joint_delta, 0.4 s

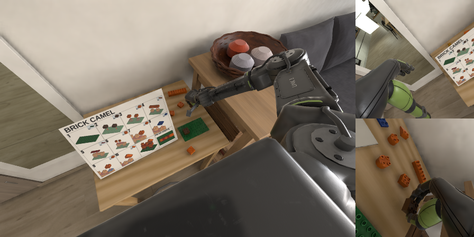R joints 74 51 -124 89 13 -35 75, 508 -338 757, 9 -31 -95, 96 29 0, 26, tips 15 25 124, 23 65 125, 6 66 125, -10 42 56, -22 41 51. L joints 60 116 -17 139 112 -78 38, 266 332 1215, 0 0 -100, -100 0 0, 96, tips 15 12 123, 21 -106 124, 4 -106 125, -13 -107 122, -28 -104 102. Torso joints 470. Base. Head -26 58. Camera 83 -30 1425, 48 -23 -85, -44 -90 0

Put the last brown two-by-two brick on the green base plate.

R421551550693442246614486t502525492i498486495m500488496r500500500l501499500 L499499501500499500500500 B500500500
